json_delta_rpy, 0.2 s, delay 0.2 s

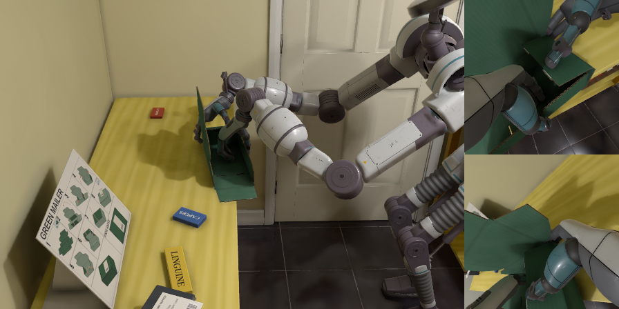R 896 -111 884, -14 95 -28, 89 0 -45, 115, tips 23 -5 153, 31 131 153, 6 129 154. L 801 -30 829, -30 -6 -95, -96 3 29, 41, tips 21 -25 154, 29 -87 153, 6 -87 153. Base. Camera 835 1729 1902, 0 -85 -52, -100 1 -1

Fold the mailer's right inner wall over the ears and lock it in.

{"right": {"position": {"x": 0.0, "y": 0.9, "z": -6.2}, "rotation": {"roll": -0.2, "pitch": -5.1, "yaw": -1.3}, "grip": 0.95, "thumb": {"thumb_x": 0.3, "thumb_y": 1.0, "thumb_z": 0.3}, "index": {"index_x": -0.5, "index_y": -1.4, "index_z": 0.2}}, "left": {"grip": 0.37}}
